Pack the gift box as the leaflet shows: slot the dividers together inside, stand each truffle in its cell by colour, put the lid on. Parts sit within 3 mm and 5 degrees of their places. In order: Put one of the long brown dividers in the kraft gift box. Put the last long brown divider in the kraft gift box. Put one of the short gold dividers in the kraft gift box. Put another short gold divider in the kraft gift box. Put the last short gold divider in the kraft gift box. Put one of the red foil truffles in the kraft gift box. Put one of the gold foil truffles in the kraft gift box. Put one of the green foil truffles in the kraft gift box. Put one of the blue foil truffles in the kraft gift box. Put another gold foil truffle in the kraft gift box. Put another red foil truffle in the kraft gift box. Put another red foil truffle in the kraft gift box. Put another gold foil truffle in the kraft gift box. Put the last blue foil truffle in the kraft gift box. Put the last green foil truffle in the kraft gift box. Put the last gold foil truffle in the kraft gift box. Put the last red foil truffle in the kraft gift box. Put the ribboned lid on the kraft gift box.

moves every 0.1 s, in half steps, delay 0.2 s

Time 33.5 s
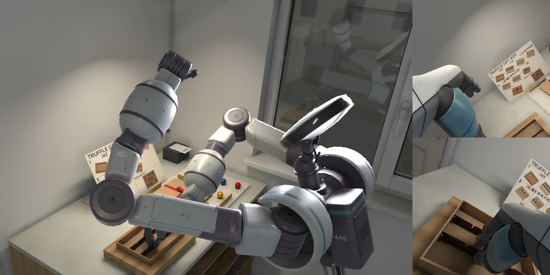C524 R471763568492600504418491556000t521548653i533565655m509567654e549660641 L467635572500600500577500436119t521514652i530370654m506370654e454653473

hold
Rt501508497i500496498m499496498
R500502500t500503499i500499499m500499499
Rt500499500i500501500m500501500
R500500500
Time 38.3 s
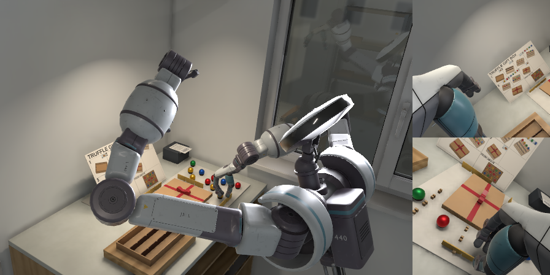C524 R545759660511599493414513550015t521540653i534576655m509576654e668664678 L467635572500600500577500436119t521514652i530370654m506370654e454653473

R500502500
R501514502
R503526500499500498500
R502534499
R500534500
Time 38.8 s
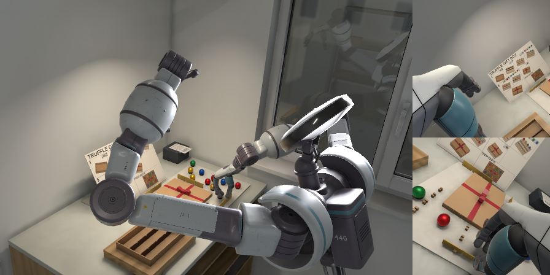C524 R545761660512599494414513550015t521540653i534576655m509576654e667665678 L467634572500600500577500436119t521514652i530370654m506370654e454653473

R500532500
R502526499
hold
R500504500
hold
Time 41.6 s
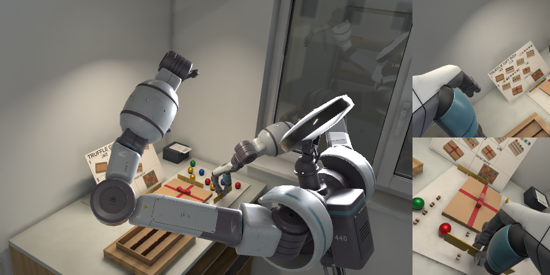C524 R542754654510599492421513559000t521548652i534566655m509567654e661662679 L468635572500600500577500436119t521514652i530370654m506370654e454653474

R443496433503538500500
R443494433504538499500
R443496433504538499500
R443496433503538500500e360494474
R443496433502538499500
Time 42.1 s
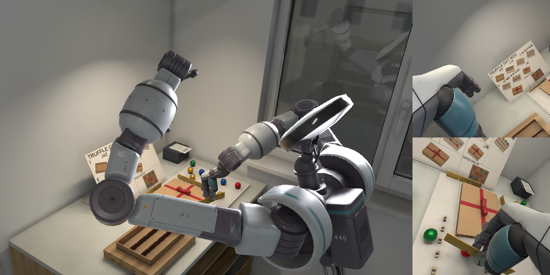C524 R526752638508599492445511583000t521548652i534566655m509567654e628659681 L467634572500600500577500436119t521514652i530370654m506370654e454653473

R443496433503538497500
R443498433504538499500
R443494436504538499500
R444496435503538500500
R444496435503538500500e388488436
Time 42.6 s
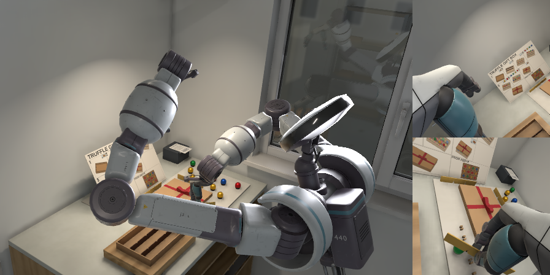C524 R511751621505600492477509597000t521548652i534566655m509567654e594659673 L467635572500600500577500436119t521514652i530370654m506370654e454653473

R443496433503538500500e387458422
R443494433504538499500e391448414
R443494433504538499500e405470418
R444496435503538500500e417504426
R443492436503538500500e425518430
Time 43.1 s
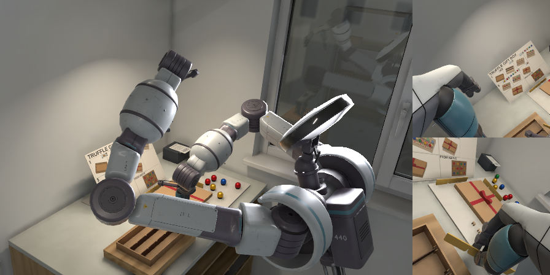C524 R496749604501600493512506599000t521548652i534566655m509567654e566654655 L467634572500600500577500436119t521514652i530370654m506370654e454653474

R445498436502538499500e428522427
R443494436503538500500e430492415
R441494434503538500500e436488413
R440496430503538500500e442542426
R439500428501536502500e449598441
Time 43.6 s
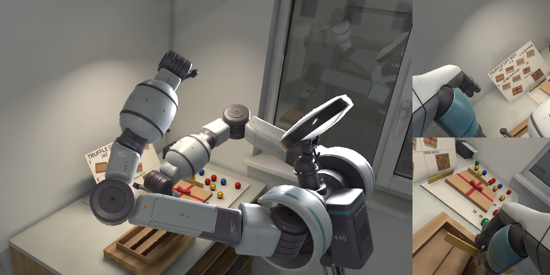C524 R481748587500600496546504589000t521548652i534566655m509567654e545655636 L467634573500600500577500436119t521514652i530370654m506370654e454653474

R439510431501530502500e453600435
R441518437501522502500e456566425
R454516447
R470514463
R486508483501500502500
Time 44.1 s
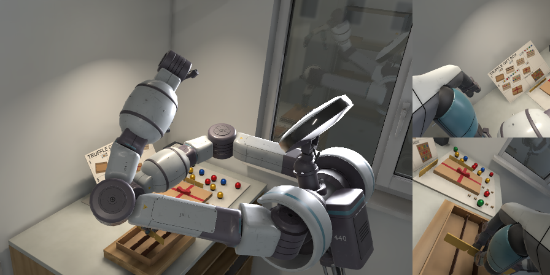C524 R465749570499600498570502572000t521548652i534566655m509567654e531672616 L467635573500600500577500436119t521514652i530370654m506370654e454653474

R496504495
R500500503500500503500
hold
R498500501500500500500
R497506497506504495500
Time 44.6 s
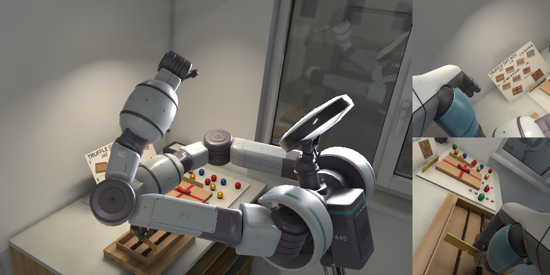C524 R461751565499600498571502571000t521548652i534566655m509567654e529674610 L467635572500600500577500436119t521514652i530370654m506370654e454653473

R496514498512506490500e480490454
R494518499511506491500e484488459
R497516500505500496500e492498481
R501512502502486499500e501510502
R503506503500472500500e504510512
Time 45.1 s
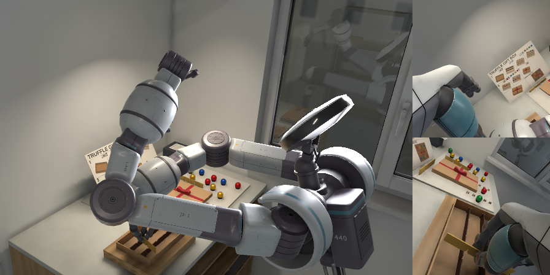C524 R460753565503600504573495568000t521548652i534566655m509567654e526672604 L467635572500600500577500436119t521514652i530370654m506370654e454653473

R501500502501466502500e505506516
R500502497501470502500e507508515
R499504498500482500500i498493497
R497506500
R500516500
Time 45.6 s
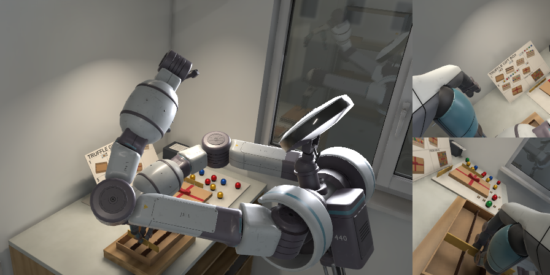C524 R460755565503600506557494582000t521548652i534566655m509566654e527675606 L467635572500600500577500436119t521514652i530370654m506370654e454653473

R498516501
R498510501
R500504500
hold
hold
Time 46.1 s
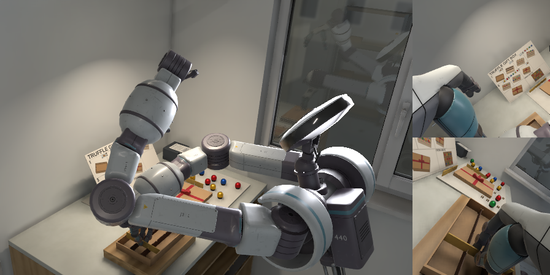C524 R460758565503600505555494584000t521548652i534565654m509567654e527676606 L467635572500600500577500436119t521514652i530370654m506370654e454653473

R497504500
R499508498502502499500
R499514498
R500520500
R500522500502500499500
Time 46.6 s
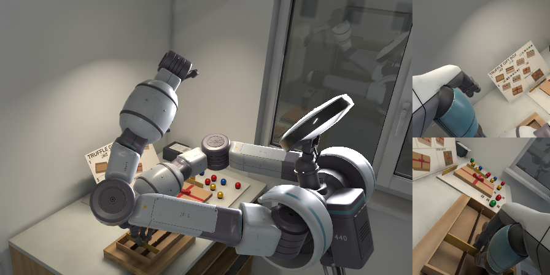C524 R460759565503600506555494583000t521548652i534565654m509567654e527677605 L467634572500600500577500436119t521514652i530370654m506370654e454653473

R500520500e500524497
R499512498i498495498
R500506500
hold
hold
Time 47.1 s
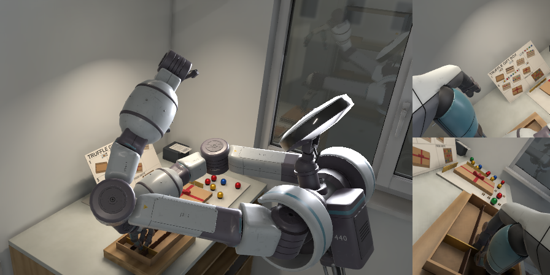C524 R460763565504600507555492583000t521548652i534565654m509567654e527681604 L467635572500600500577500436119t521514652i530370654m506370654e454653473

Rt501507498i499496499m499497499
R500502500t500502500i500499500m500499500
Rt500499500i500500499m500501500
R500502500i500501500
Rt500499500m500501500
Ri500501500m500501500
Rt500497500i500503500m500503500
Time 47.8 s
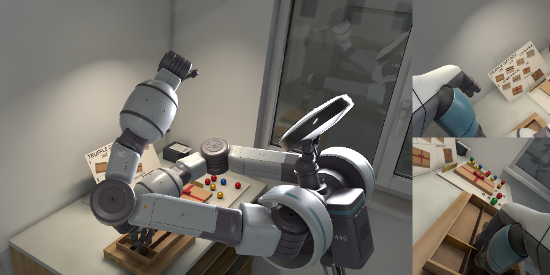C524 R460763565504600507555492583000t521547653i533566654m509568654e527681604 L467635572500600500577500436119t521514652i530370654m506370654e454653473

Rt501493500i500508500m500507500
hold
Rt501496500
Rt500500501i501502500
R500498500
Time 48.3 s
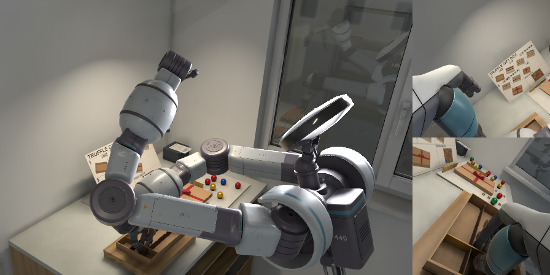C524 R460763565504600507555492583012t521541653i533573654m509574654e527681604 L467634572500600500577500436119t521514652i530370654m506370654e454653473

Ri500501500
R500498500i500501500
R500498500
R500496500
R500492500
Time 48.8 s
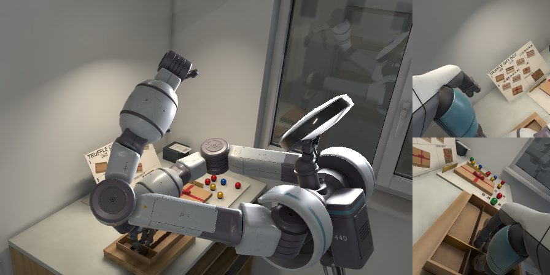C524 R460763565504600507555492583015t521541654i534576654m509575654e527681604 L467634572500600500577500436119t521514652i530370654m506370654e454653473

R500480500e500480503
R501464504e501464507
R505444525e509446524
R509436549e518442544
R516454580497500500500
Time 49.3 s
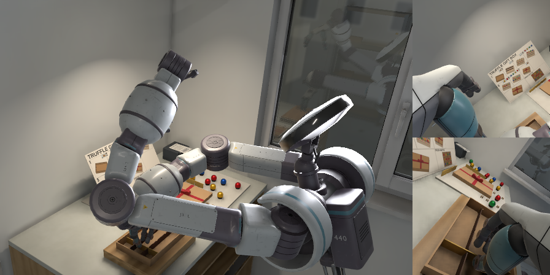C524 R460757565504600507555492583015t521541654i534576654m509575654e526677605 L467635572500600500577500436119t521514652i530370654m506370654e454653473

R521484602e540486584
R521498614498500501500e544496585
R523504613e547488580
R521506612498500501500e542458564
R521504612e538424546
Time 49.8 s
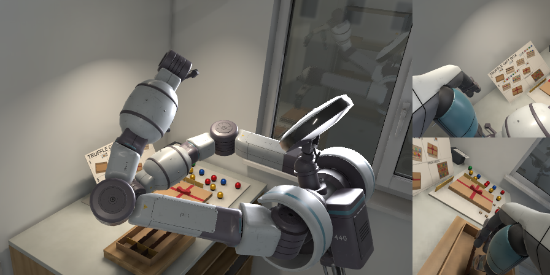C524 R465750589503600506555494583015t521541654i534576654m509575654e535669622 L467635572500600500577500436119t521514652i530370654m506370654e454653473

R523504610e539426541
R524504612498500501500e547454552
R523504613
R522504616497498500500
R523506613
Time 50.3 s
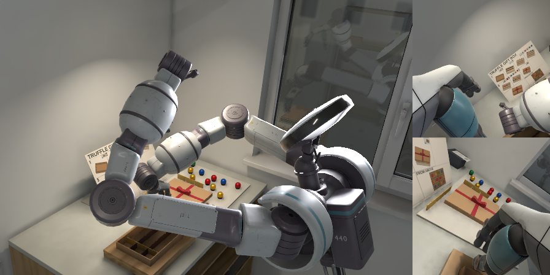C524 R471751618502600504555496584015t521541654i534576654m509575654e546655636 L467634572500600500577500437119t521514652i530370654m506370654e454653473

R523504613
R521504612500500503500
R521504612
R524506612
R524506612498500501500
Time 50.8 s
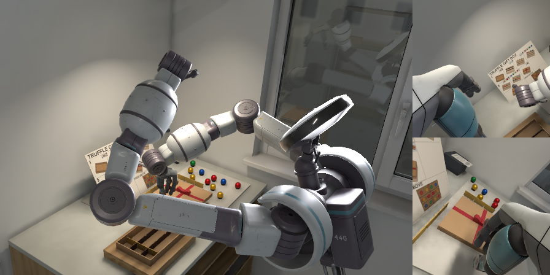C524 R477753647501600502554497584015t521541654i534576654m509575654e560655650 L467634572500600500577500436119t521514652i530370654m506370654e454653473

R523506613e550512539
R521506612500498503500
R521506612
R521504612
R521504612500500503500
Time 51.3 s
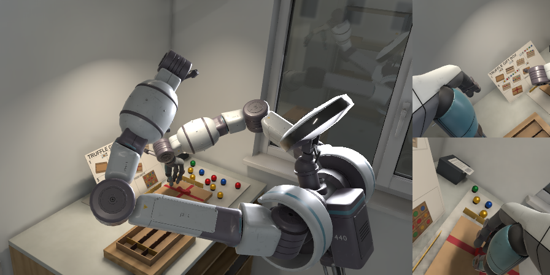C524 R483754676501600501553499584015t521541654i534576654m509575654e572657661 L467635572500600500577500436119t521514652i530370654m506370654e454653473

R523508610
R521514604
R519518593
R513518570
R508512548
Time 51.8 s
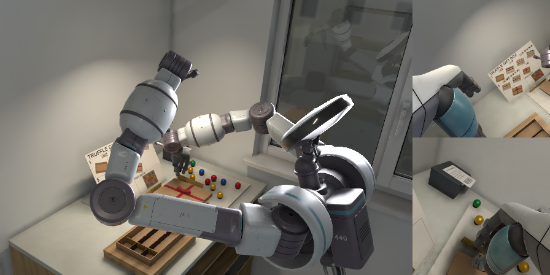C524 R490757705500600500554500584015t521541654i534576654m509575654e580661666 L467634572500600500577500436119t521514652i530370654m506370654e454653473

R503508523
hold
hold
R499500498500500500500
hold
